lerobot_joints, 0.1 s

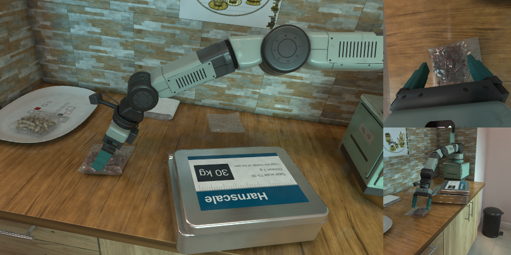R joints 90 88 25 31 -35 35 -168, 93 -802 866, 6 -48 -88, -99 -12 0, 94. Camera 641 -520 1344, -84 -8 -54, -15 99 9
{"j1.pos": 89.6, "j2.pos": 88.4, "j3.pos": 25.3, "j4.pos": 31.3, "j5.pos": -34.9, "j6.pos": 35.2, "j7.pos": -167.6, "grip.pos": 100}

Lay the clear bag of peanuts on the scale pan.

{"j1.pos": 88.3, "j2.pos": 93.1, "j3.pos": 26.6, "j4.pos": 23.8, "j5.pos": -34.3, "j6.pos": 37.1, "j7.pos": -170.4, "grip.pos": 100}
